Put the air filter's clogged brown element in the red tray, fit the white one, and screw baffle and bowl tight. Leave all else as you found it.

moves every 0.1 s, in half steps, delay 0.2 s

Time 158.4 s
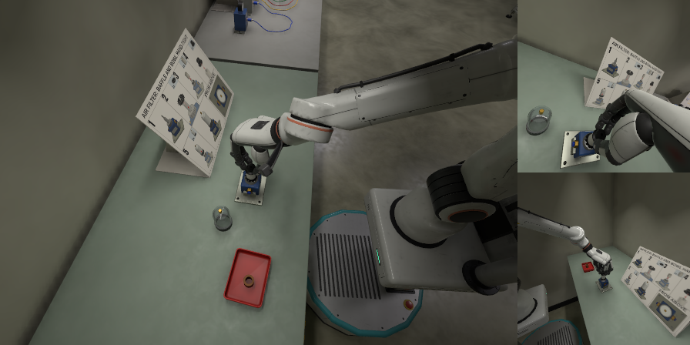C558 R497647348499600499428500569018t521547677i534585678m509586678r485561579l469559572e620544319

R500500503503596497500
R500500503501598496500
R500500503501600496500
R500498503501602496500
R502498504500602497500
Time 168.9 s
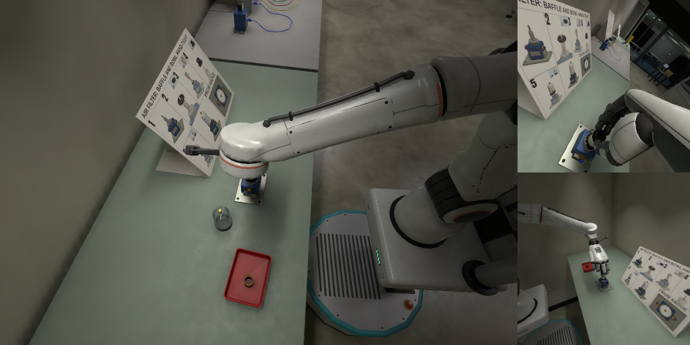C558 R497647348498600500521500598017t520546677i534583677m509586678r486561580l469560572e591550317

R503498503497602497500
R502498501497598500500t506522493
R502500501497588500500t506521493i498493497m499490495
R503500500497574500500t507520494
R503498500497564500500t508519495i498494498m499490496
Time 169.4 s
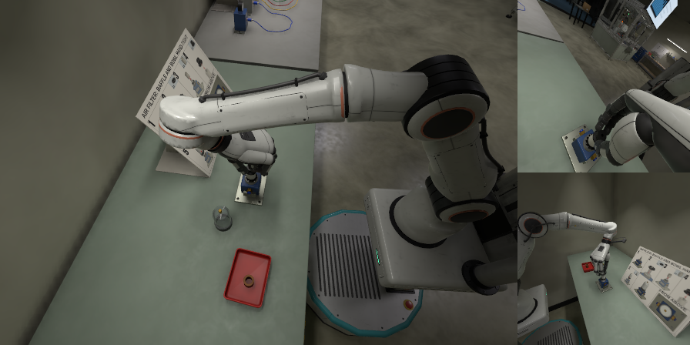C558 R497647348500600502596500529017t518546676i534583678m509587678r486561580l469560572e568564324

R501498498497556500500t509521494m499488495
R501498498496550502500t511521494i499493498
R501498498496534502500
hold
Rt511519494i498495498m499489495
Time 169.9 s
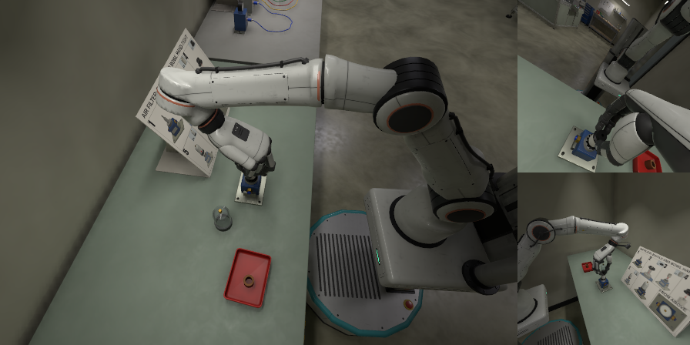C558 R497647348501600501596500471016t516547676i533583677m509587678r486561580l469560572e564570331

R501498498499502502500
Rt511517495m499490496
Rt505508498i500498499m499495498
R503496497t500499500i501500500m500500501
Rt500499500i500501500m500501500
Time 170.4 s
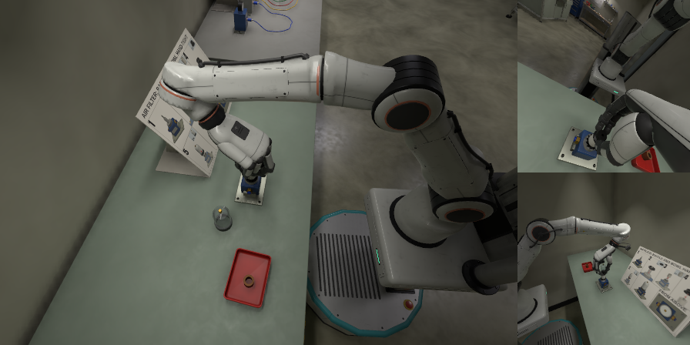C558 R497648348501600500594500466017t517547676i533583677m509588678r486561580l469560572e564570332

R501496498t500499500i500502500m500502500
Rt500498500i500502500m500503500
Rt500497500i500503500m500504500
Rt502491500i500512500m500509500r500499502l501497504
R503490500t503496500i499507500m500504499
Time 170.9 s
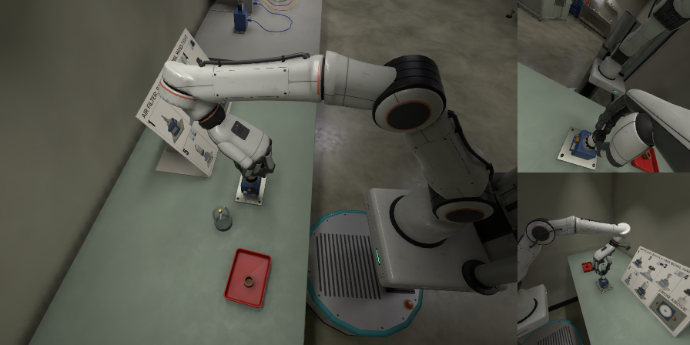C558 R497647348500600500594500466022t516544676i534585678m509589678r486561580l469560572e564570332

R503474500t503493500i499509500m500507499r500498508l501496505
R498462496500486503500t502491500i500510500m500509500r500498506l501499506
R494458485501458508500t502487500i500513500m500512500r500499504l501500505
R490464474503436513500r500500503l500501504
R487474471501426514500r500500503l500500503
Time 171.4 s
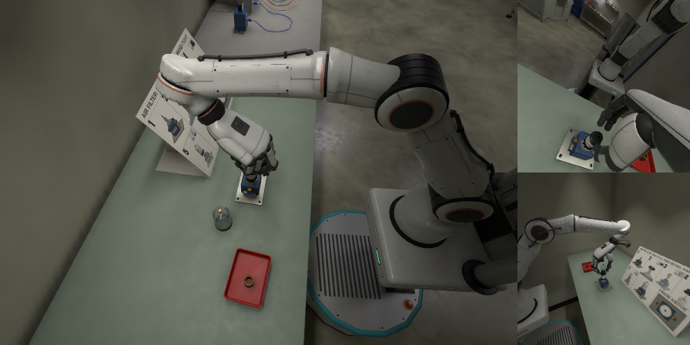C558 R497644348500600500594500467040t519536676i533596678m509598677r486558586l469555578e565569332

R488484474500422513500r500500503
R488488477498422512500r500500503l501500502
R488490477497422510500r500500503
R487494479495422509500r500499502
R487496479494424508500
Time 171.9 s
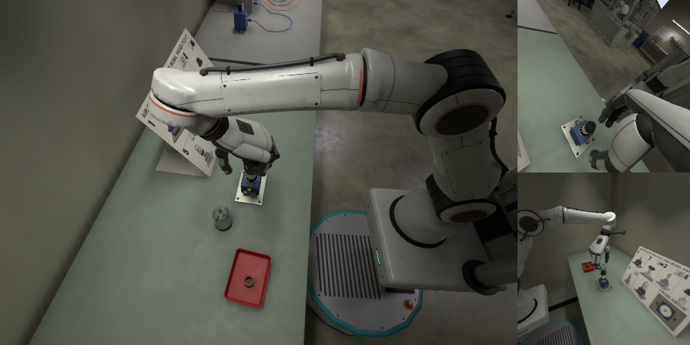C558 R492636341488599495592513536062t521524676i534608678m509608677r486558591l469556584e574560321

R487496481495422506500
R487496481496422505500
R485496480497422503500
R485498480497422503500
R485500480499422504500
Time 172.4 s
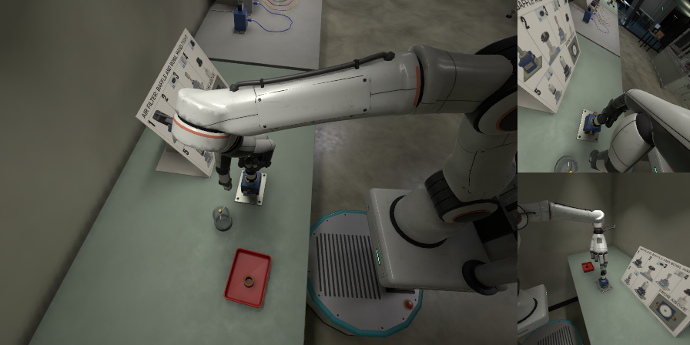C558 R488636335491598483549519585062t521524676i534608678m509608677r486557593l470556585e586553317

R485500480500422503500
R487500479500422503500
R486502476502422504500
R486504476503424505500
R486506476504422508500
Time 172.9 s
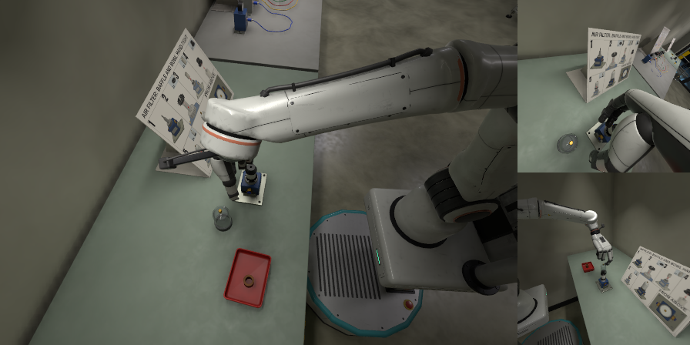C558 R484636329506598480477520595062t521524676i534608678m509608677r486557593l470556585e596549317

R488508477502422510500
R489510478502426510500
R489512478503426513500
R492514478500432513500
R494518482499440514500
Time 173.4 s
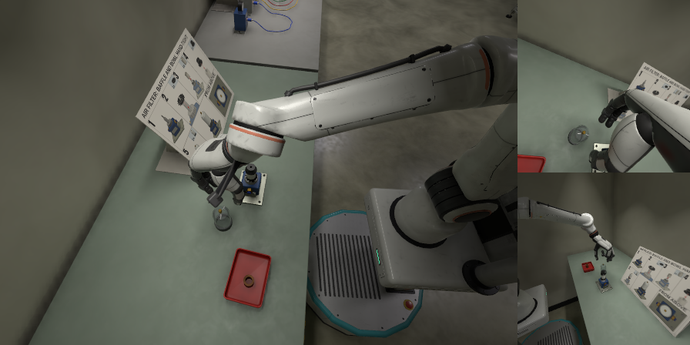C558 R480639322513599494414515549062t521524676i534608678m509608677r486557593l470556585e603546318

R495520488497450513500
R498520490495456512500
R498522493495462509500
R500524497495468509500
R500522500496476507500
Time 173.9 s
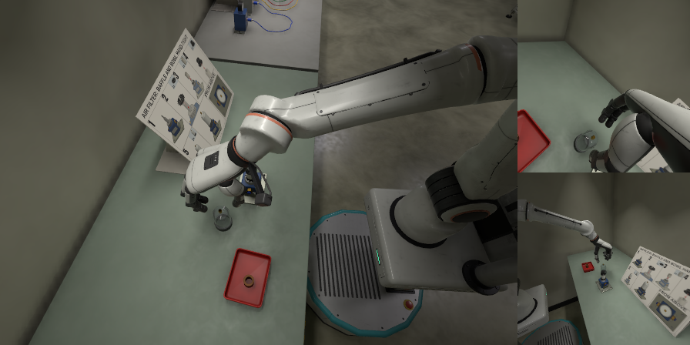C558 R477644317505600501400505496062t521524676i534608678m509608677r486557593l470556585e605546319

R503514503
R503508503
hold
hold
hold
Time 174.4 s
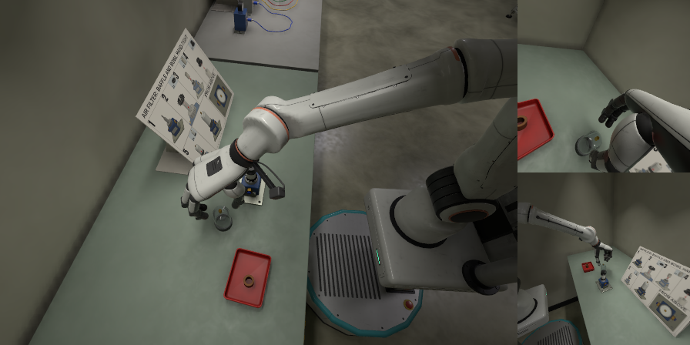C558 R477649317500600501403500478062t521524676i534608678m509608677r486557593l470556585e603546321

R497526503
R496554505
R497568503
R502562501
R503550500
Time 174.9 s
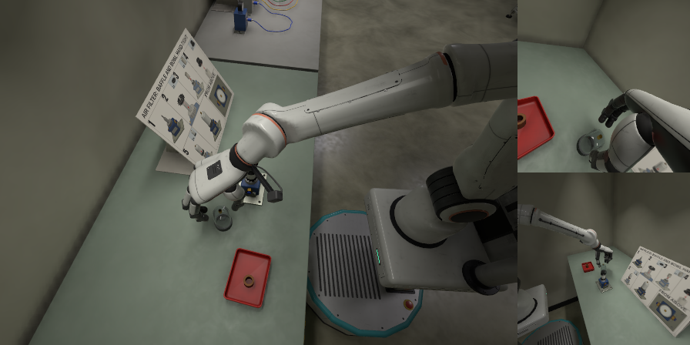C558 R476655317501600500402501478062t521524676i534608678m509608677r486557593l470556585e600547321

R504536501
R502516501
R502504501
hold
hold
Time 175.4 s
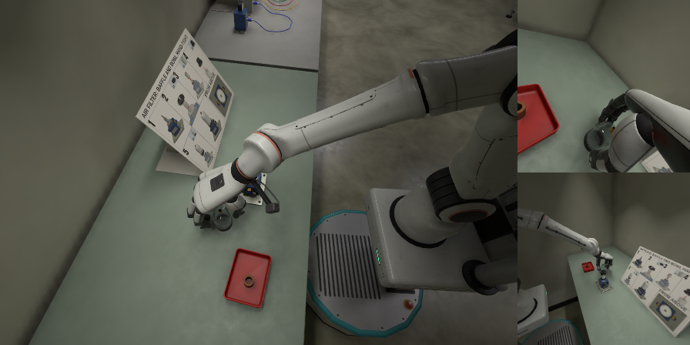C558 R476667317501600500402501478062t521524676i534608678m509608677r486557593l470556585e595549321

R503496500499502502500t500502500i500498500m500498500
R503498500499504502500t500508500i500493500m500492500
R502498501500504500500t500512500i500489500m500489500
R502498501501504498500t500511500i500489500m500489500
R503498500500504500500t500498500i500494500m500494500
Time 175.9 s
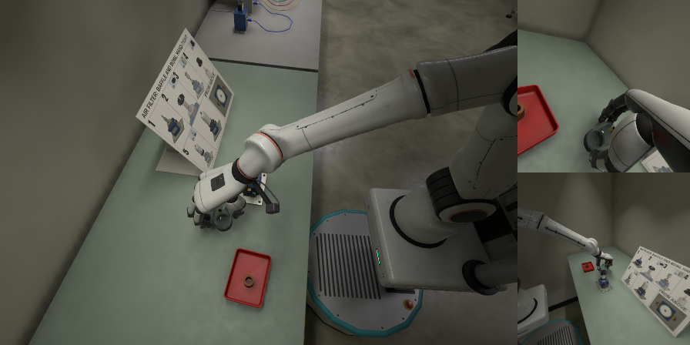C558 R476667317500600500402500480057t521527676i534605678m509605678r486557593l470556585e595549321

R503498500500504500500t501501500i500501500m500500499r500500499l500500499
R502500501500504500500t501507498i499501499m500500499r500500496l500500496
R502498501500504500500t501512498i499500499m500499499l501500496
R502488501t501509498i499497499r500500496l501501496
R503472503t500509499i500494500m499495499r500500496l501501496
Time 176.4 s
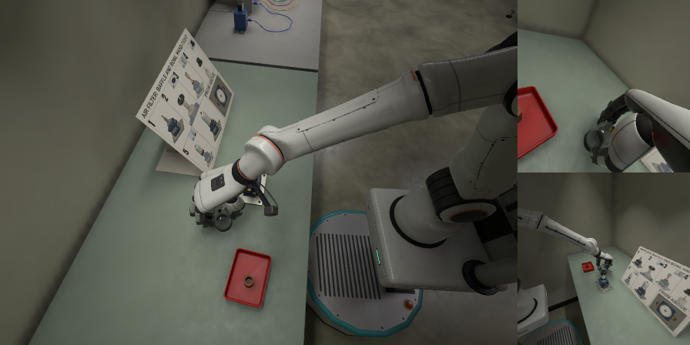C558 R476667317500600500401500483045t521532677i534598678m509598677r486557593l470556584e595549321

R505450504500486500500t500508499r500500496
R506434508500472500500i500494499m500494499r500501496l500501497
R509428515500462500500t501510498i499493498r500501496l500501497
R513434519499454502500t501511498i499494499m500494499r499501496l500501497
R517438524497448500500
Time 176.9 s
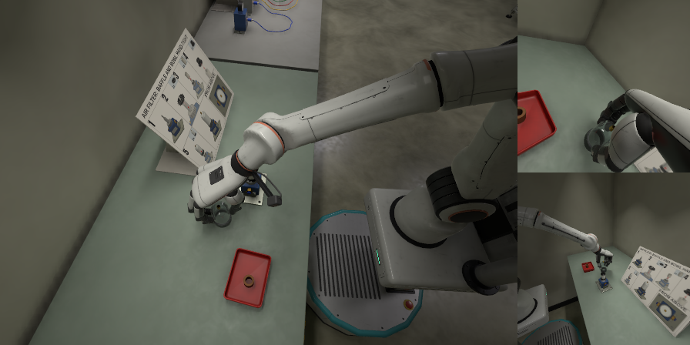C558 R476660318500600500403500478042t521535676i534598678m509598678r486557586l470557577e599548321

R520442529498442499500r499502498l500501498
R522448533497440497500
R523452538497438497500
R527456540497438497500r500502498l500501499
R528460541498438496500
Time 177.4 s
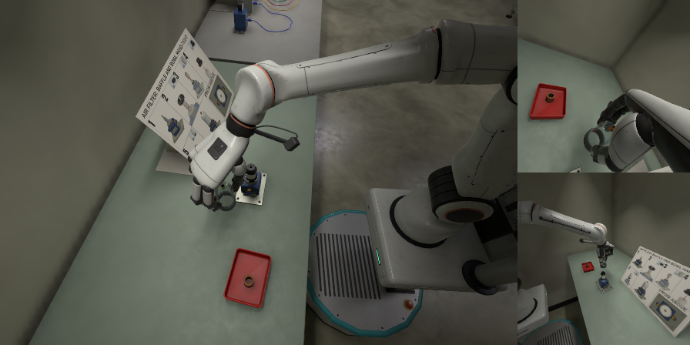C558 R481642324499600501427500431041t521534676i534597678m509597678r486559581l469559573e598548326

R530462545498438496500
R533466551498438496500
R538470557498440496500
R538478560499444494500
R535498552501456496500
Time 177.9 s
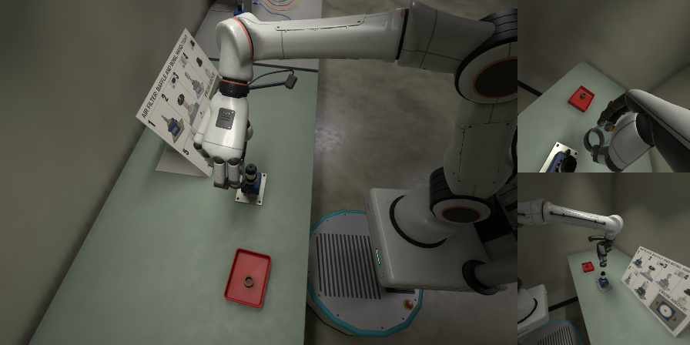C558 R489631336498600500478500402041t521534676i534597678m509597678r486561579l469560572e588553333

R528520539501472496500
R518524522499484494500
R506518508
R503512500
hold
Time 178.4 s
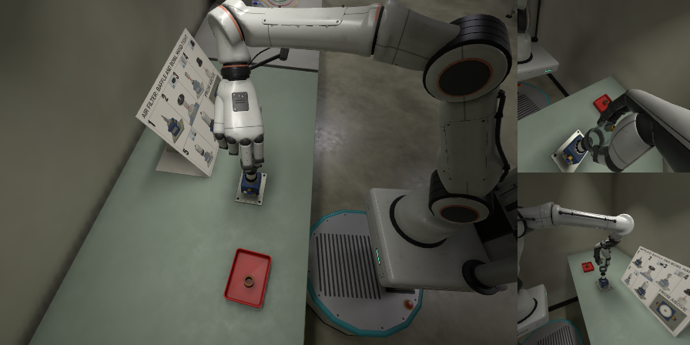C558 R497632348498600500513500401041t521534676i534597678m509597678r486561579l469560572e582557338

R503498500501500498500
hold
hold
R503500500
R503506500
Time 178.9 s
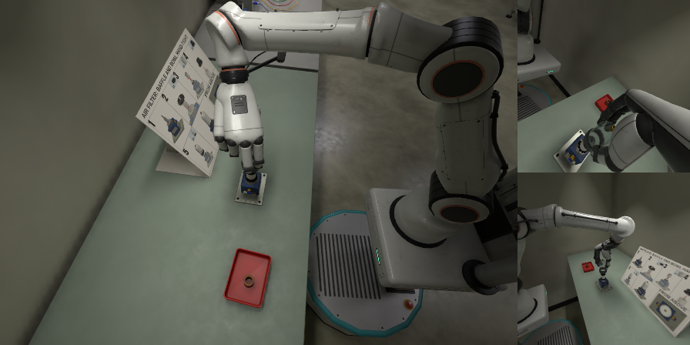C558 R497634348501600500514500401041t521534676i534597678m509597678r486561579l469560572e580558339

R503522500
R503540500
R503550500
R503550500
R503540500
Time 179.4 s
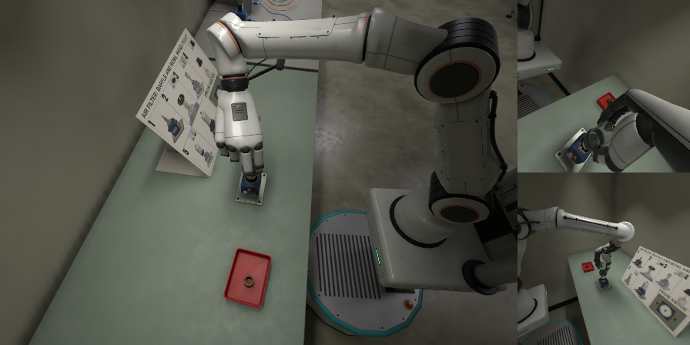C558 R497640348501600500514500401041t521534676i534597678m509597678r486561579l469560572e580559339

R503528500500500503500
R503518500
R503514500
R503508500
hold
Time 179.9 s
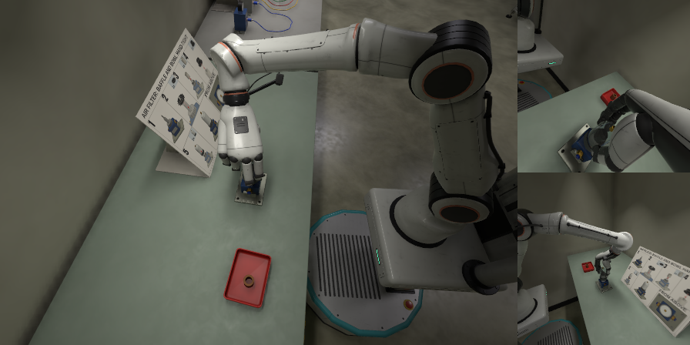C558 R497650348500600500513500401041t521534676i534597678m509597678r486561579l469560572e578560340

hold
hold
R503502500500504500500
R502506501500510500500
R502504501500522500500
R503500500500536500500
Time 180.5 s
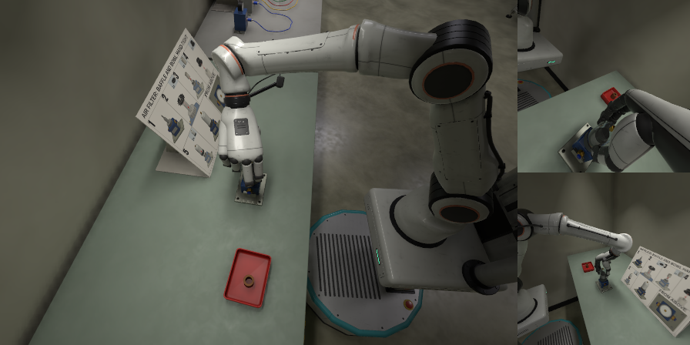C558 R497651348500600500512500401041t521534676i534597678m509597678r486561579l469560572e579560340

R503502500502564501500
R503502500502586501500
R506500499500598503500
R504502498500598503500
R504502498503592503500
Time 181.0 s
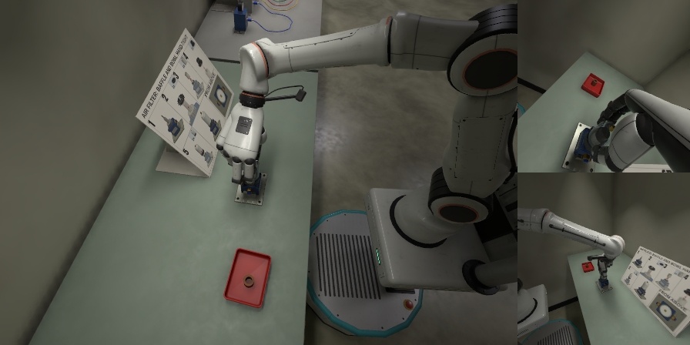C558 R497652348502600500457501410041t521534676i534597678m509597678r486561579l469560572e589553337

R504502498503584503500
R504502498503576503500
R504502498503566503500
R504504498503556503500
R504504498504550501500
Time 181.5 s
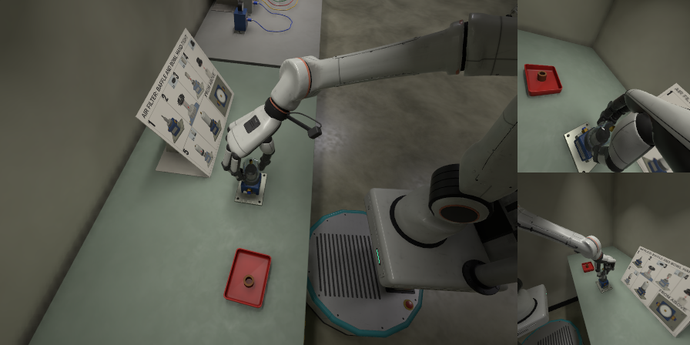C558 R497651348501600499407501463041t520534676i534597678m509597678r486561579l469560572e610545326

R504504498503542500500
R504504498503538500500
R504504498503536500500
R504504498501532498500
R503504500501530498500
